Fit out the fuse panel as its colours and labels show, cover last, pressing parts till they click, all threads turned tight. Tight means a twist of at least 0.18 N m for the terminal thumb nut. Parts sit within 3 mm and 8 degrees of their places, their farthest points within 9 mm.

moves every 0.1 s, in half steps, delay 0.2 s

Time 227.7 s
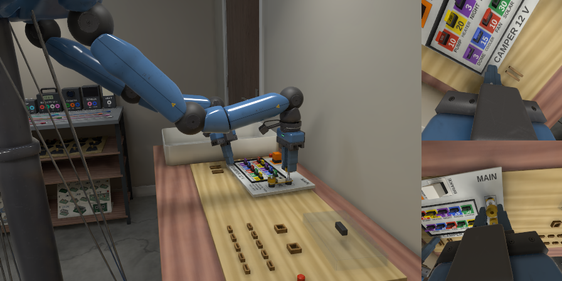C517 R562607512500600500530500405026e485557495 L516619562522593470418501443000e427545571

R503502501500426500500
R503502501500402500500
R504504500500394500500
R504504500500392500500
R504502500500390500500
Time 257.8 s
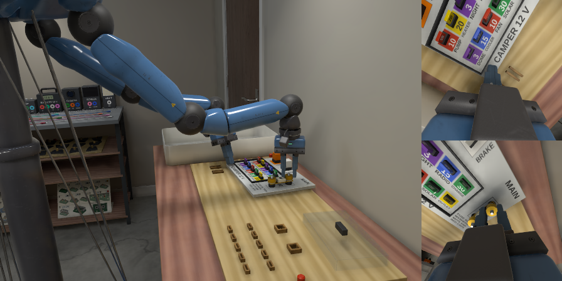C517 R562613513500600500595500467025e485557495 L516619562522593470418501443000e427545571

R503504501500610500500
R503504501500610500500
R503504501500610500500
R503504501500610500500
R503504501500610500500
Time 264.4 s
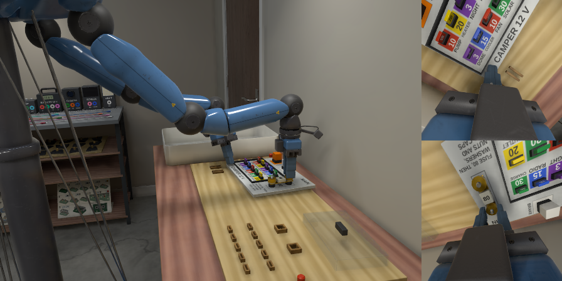C517 R562612513500600500495500600025e485557495 L516619562522593470418501443000e427545571

R503504501500520500500
R503504501501540502500
R501504502501570502500
R501504502500596500500
R501504502500606500500
R501504502501604502500
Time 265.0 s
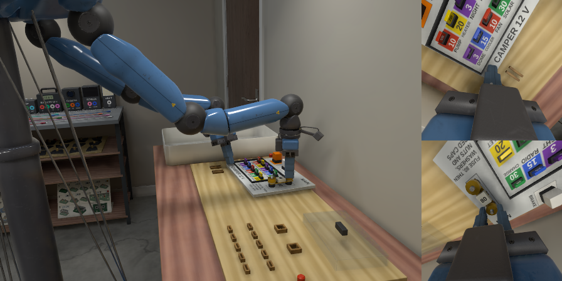C517 R562612513500600500526500596025e485557495 L516619562522593470418501443000e427545571

R501504502501582502500
R502504504501554502500
R504504503500528500500
hold
hold
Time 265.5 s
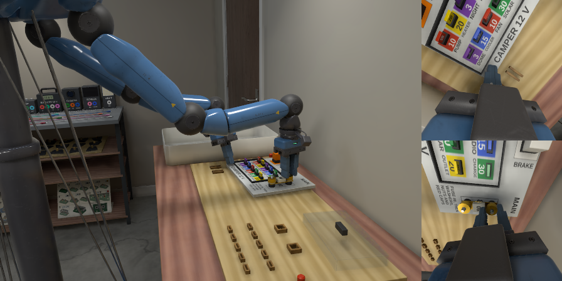C517 R562612512500600500586500550025e485557495 L516619562522593470418501443000e427545571

R504504503501518502500
R504504503501542502500
R504504503500572500500
R504504503500596500500
R504504503500606500500
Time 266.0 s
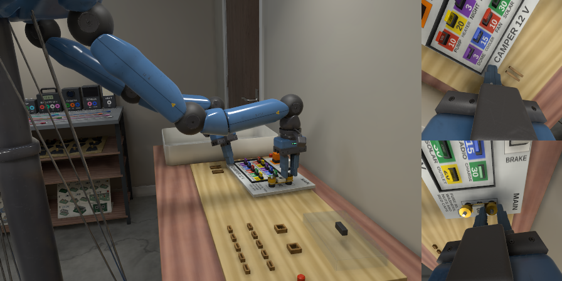C517 R562612512500600500596500529025e485557495 L516619562522593470418501443000e427545571

R504504503500604500500
R504504503500582500500
R504504503502554499500
R504504503502528499500
hold
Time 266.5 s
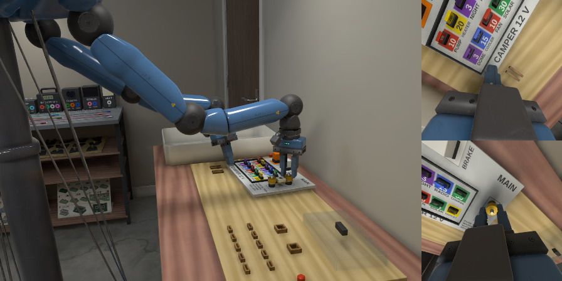C517 R562613512500600500583500444025e485557495 L516619562522593470418501443000e427545571

hold
R504504503500518500500
R504504503500542500500
R505504502501570502500
R505504502501594502500
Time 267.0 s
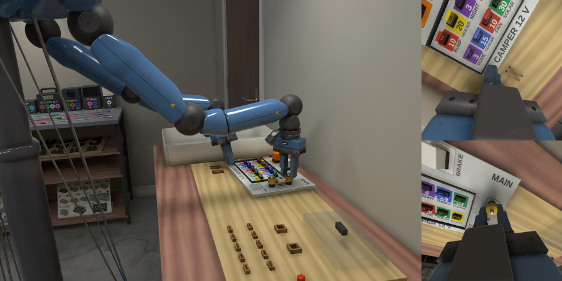C517 R562613512500600500574500433025e485557495 L516619562522593470418501443000e427545571

R505504502500608500500
R505504502500608500500
R508504503500584500500
R505504502500556500500
R503504501500530500500
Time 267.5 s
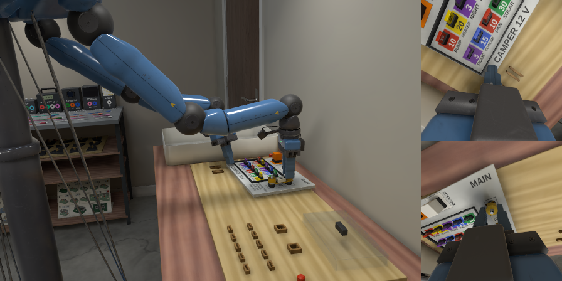C517 R562613513500600500494500400025e485557495 L516619562522593470418501443000e427545571

hold
hold
R503504501500518500500
R503504501500534500500
R505504502500540500500
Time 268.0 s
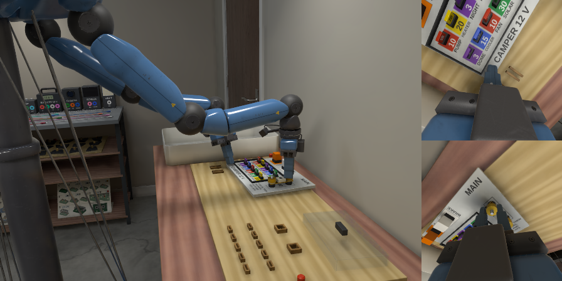C517 R562613513500600500470500405024e485557495 L516619562522593470418501443000e427545571

R505504502500538500500
R503504501500524500500
R503504501501510502500
hold
hold
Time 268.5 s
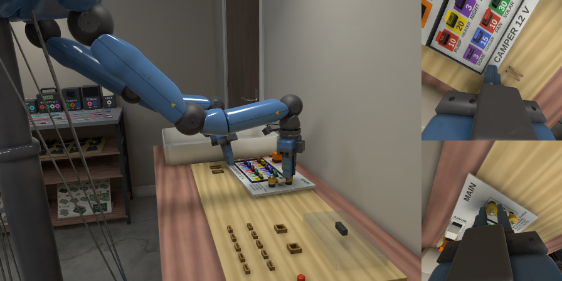C517 R562613513501600500445500416026e485557495 L516619562522593470418501443000e427545571

hold
hold
hold
R503504501500502500500
hold
hold
R503504501500502500510
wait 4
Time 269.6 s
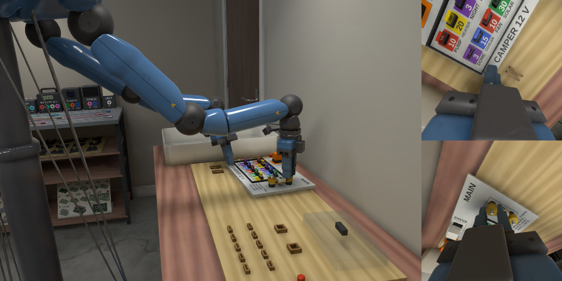C517 R562613513500600500444500417026e485557495 L516619562522593470418501443000e427545571

hold
R503498501 L497516499
R503490501 L497508499
R503480496 L495490498499498503500
R501474488 L491462500499494503500
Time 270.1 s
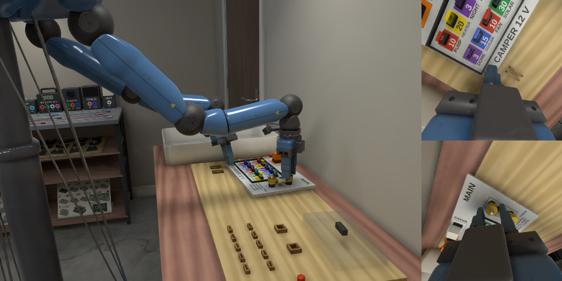C517 R562612513500600500444500417036e485557495 L516619562522593470418501443000e427545571

R494476470 L481436503501486502500
R488486448 L463426507503478501500
R485496429 L446428509504472503500
R483500412 L428440513504468503500
R484502401 L413456518502466504500
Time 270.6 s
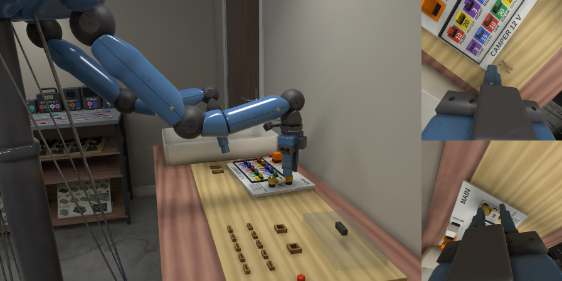C517 R561607504500600500444500417036e483559492 L511605563524593474426500433000e419554570

R484502394 L402476522502464504500
R484500394 L397492522501464502500
R482500395 L394500521503464501500
R482500395 L393500522503464501500
R482504395 L393500522500464500500
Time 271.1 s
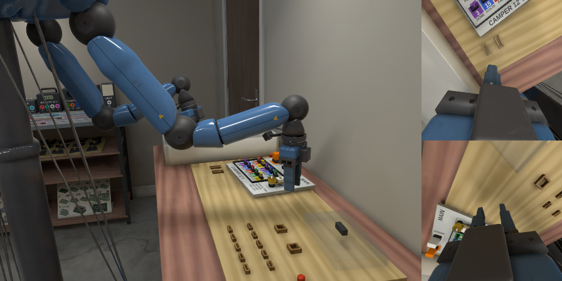C517 R557608476500600500444500417036e478563480 L486597568530594484452501412000e397570568

R483508397498502501500 L395502523499462498500
R484512396 L395502523501462497500
R484516394 L395502523501464497500
R482520395 L402502522498464496500
R483522397 L411502519498464496500
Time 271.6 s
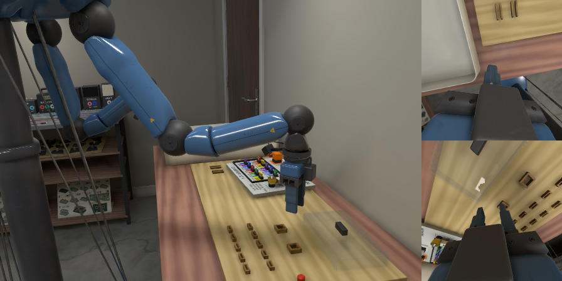C517 R552610447500600500443500418036e476564469 L457596574535594496485502401000e369579565

R484524396 L427502516499466494500
R484524396 L447500510499470494500
R484522394 L468500507498480496500
R485518398500502500500 L484502503499488498500
R486514409
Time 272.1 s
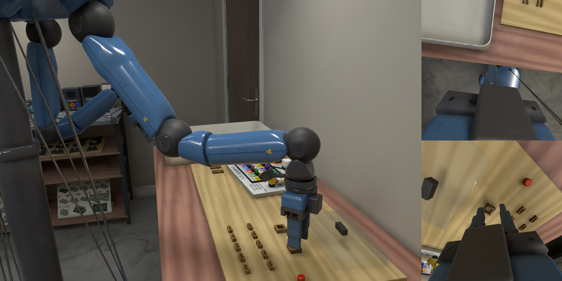C517 R547616418500600500443500418036e476560457 L437596578540592506515500401000e345579561

R488510426
R492504453
R495502476
R498500492
hold
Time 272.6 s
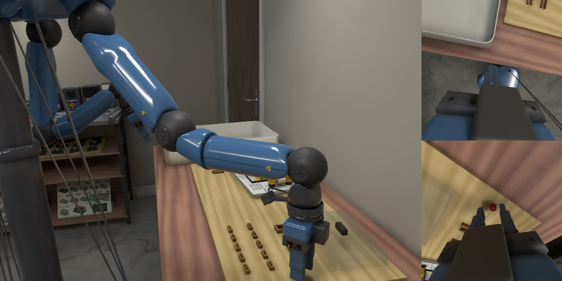C517 R544619398500600501442500418036e479553444 L436597578540591508519500402000e342579560

hold
hold
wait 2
R497498499
R497496499
R498496501
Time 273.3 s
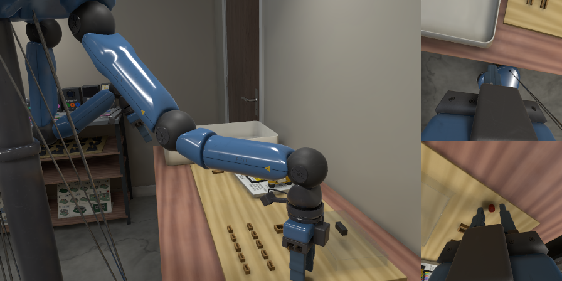C517 R544619398500600500442500418036e479552444 L436597578540591507519500402000e342579560

hold
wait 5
R500500500500500500493
hold
hold
hold
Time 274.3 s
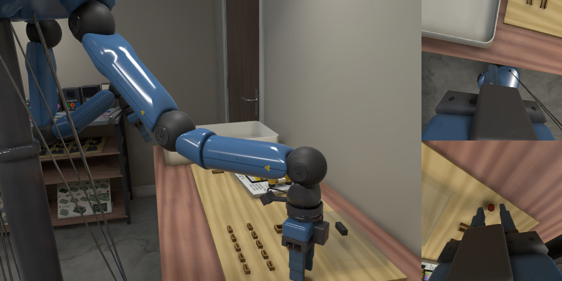C517 R544619398500600500442500418036e479553444 L436597578540591507519500402000e342579560

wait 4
R500502500
R500508500
R501514502
R501516502
R500514500
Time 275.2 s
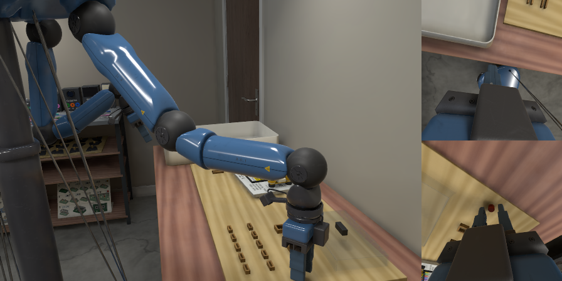C517 R544620398500600500442500418029e479552444 L436597578540591507519500402000e342579560

R500510500
hold
hold
hold
R500500500500500500471
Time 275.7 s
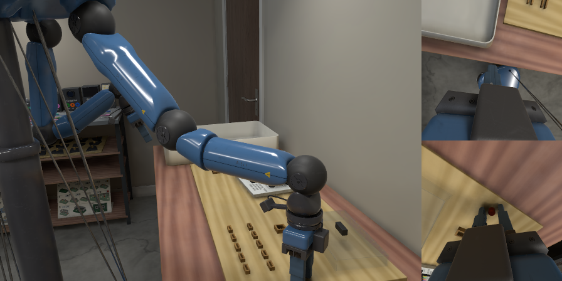C517 R544623398500600500442500418029e480552444 L436597578540591507519500402000e342579560

hold
hold
hold
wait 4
R500492500
R499480503
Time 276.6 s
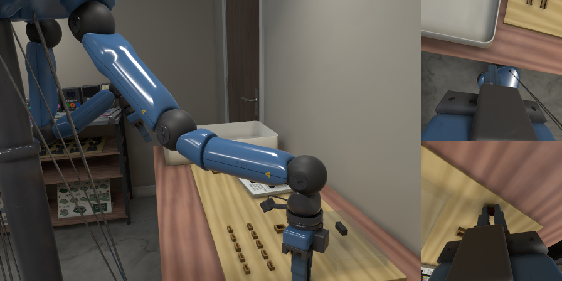C517 R544623398500600500442500418015e480552444 L436597578540591507519500402000e342579560

R499462512
R500444527
R502438557
R501444584500500500500
R503464601
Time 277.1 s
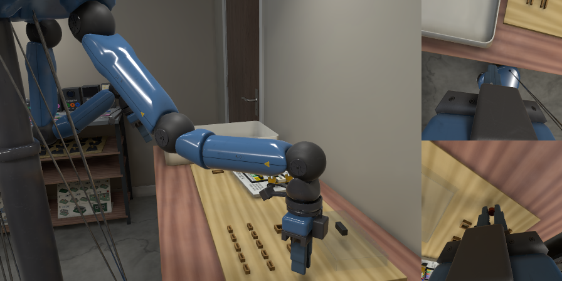C517 R544615401500600500442500418015e478555446 L436597578540591507519500402000e342579560

R502482608
R503494610
R504500607
R504502607
R502500608
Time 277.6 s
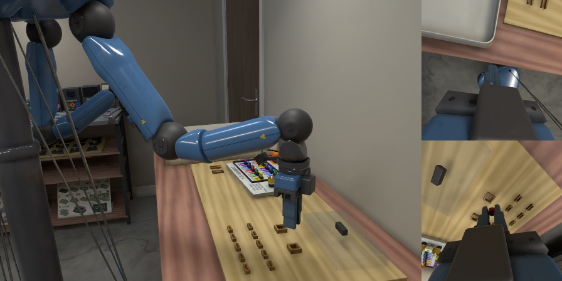C517 R545606428500600499443500418015e473564460 L436597578540591507519500402000e342579560

R502500608
R504500607
R504500607
R502500608
R502500608
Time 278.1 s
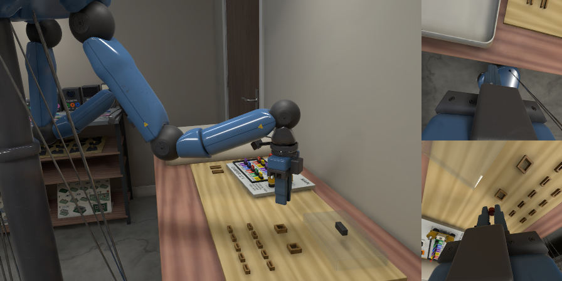C517 R546606457500600500442500418015e470568473 L436597578540591507519500402000e342579560

R504500607
R504498607
R504498607
R503502601
R502506590
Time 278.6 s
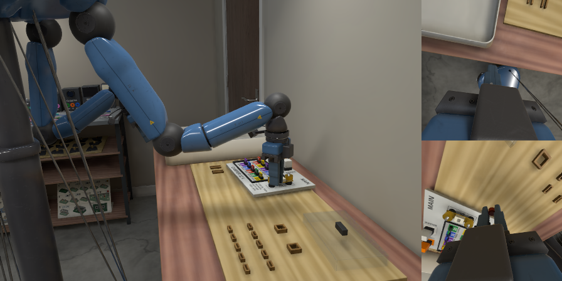C517 R547606487500600500442500418015e470569484 L436597578540591507519500402000e342579560

R501506564
R501504538
R501502515
R500500504
R500500500
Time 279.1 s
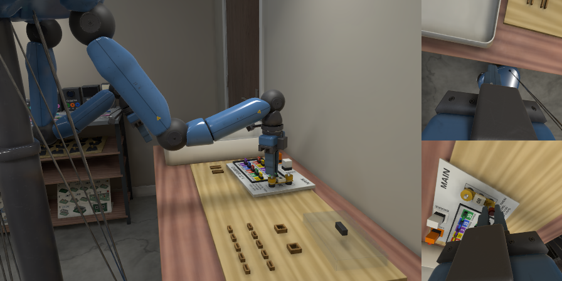C517 R547608508500600500442500418015e471567491 L436597578540591507519500402000e342579560

hold
hold
hold
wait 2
R501502497
R501504497
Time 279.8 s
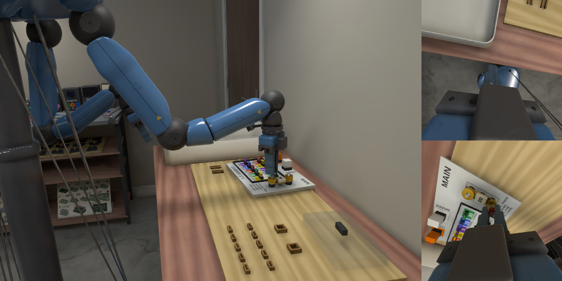C517 R547608509500600500442500418015e471567492 L436597578540591507519500402000e342579560

R500506500
R500506500
R500506500
R500506500
hold
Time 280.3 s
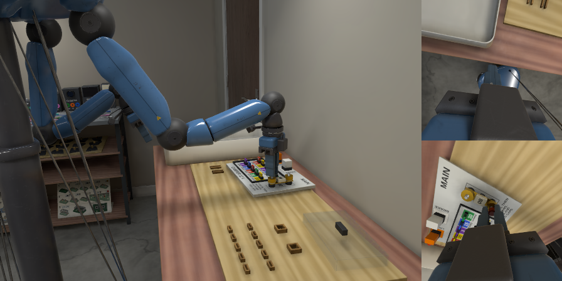C517 R548609509500600500442500418015e471567491 L436597578540591507519500402000e342579560

R500502500
hold
hold
R500504500
R500510500
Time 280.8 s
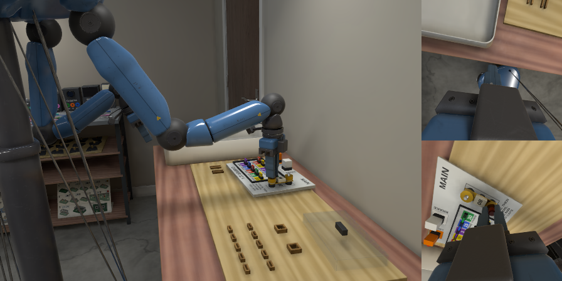C517 R548610509500600500442500418015e471567491 L436597578540591507519500402000e342579560

R500516500
R499520498
R499528498
R500534500
R500538500
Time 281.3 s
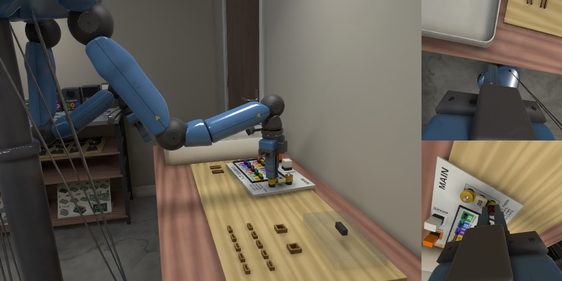C517 R548611509501600500442501418015e471567491 L435597578540591507519500402000e342579560

R499540498 L507500501
hold
hold
hold
hold
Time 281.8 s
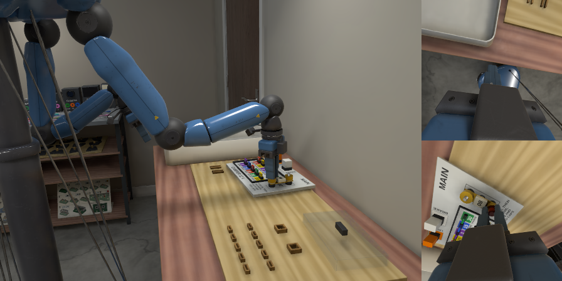C517 R548612509502600500442501418016e471567491 L435596578540591507519500402000e342579560

R499528498
R497522499
R498512501
R498504501
R499500498
R499498498
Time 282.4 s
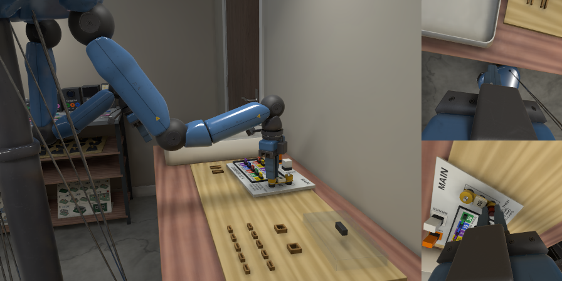C517 R548612509501600500442500418015e471568491 L436597578540591507519500402000e342579560

hold
hold
R500498500500500500514
hold
hold
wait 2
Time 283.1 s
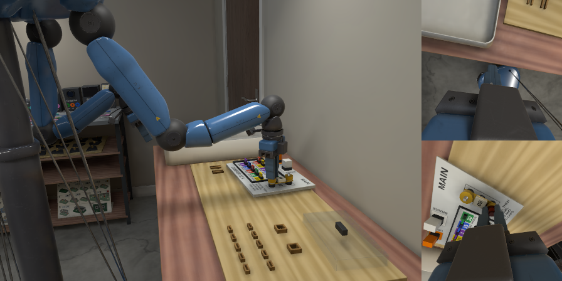C517 R548612509501600500443501418015e471568491 L436596578540591507519500402000e342579560

hold
R498498501
R498490501500498500500
R499482503500494500500
R502474508504484498500
R503474519508474494500
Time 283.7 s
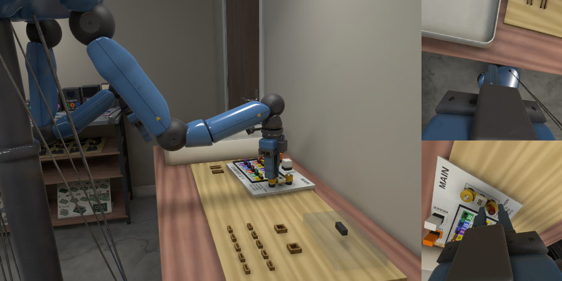C517 R547610509500600500443500418029e471568491 L436597578540591507519500402000e342579560

R504482531509468491500
R507494546509466491500
R510500562509466491500
R510500575508464489500
R511500581507464488500
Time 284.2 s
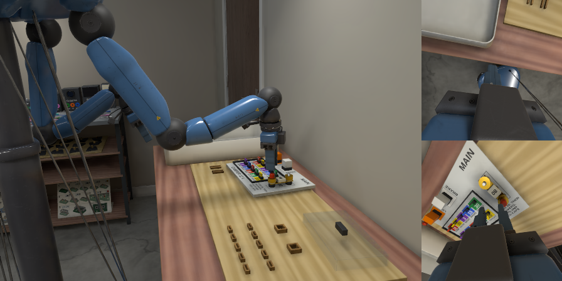C517 R549606517506599508468510406029e471567493 L436597578540591507519500402000e342579560

R512500583507464488500
R513500585507464488500
R513498585506466486500
R513500585506466486500
R513500585506466486500
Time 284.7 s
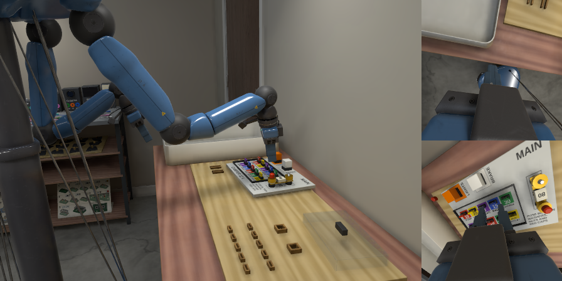C517 R552606540513598518503517402029e472565499 L436597578540591507519500402000e342579560

R513498585505466484500
R513498585505466482500
R512500583505466482500
R512498583505466482500
R512498583503468483500
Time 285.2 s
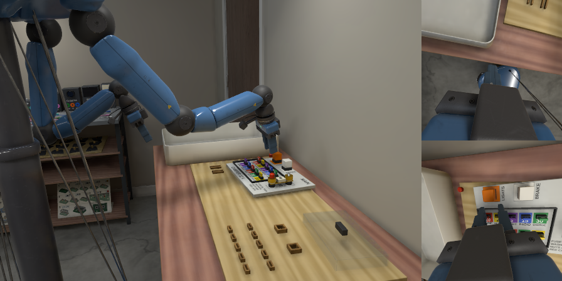C517 R556606564519594527537519409029e475561508 L436597578540591507519500402000e342579560

R511500581502468481500
R510510575503468479500
R510522566503468479500
R508538552501468479500
R505546538501470479500
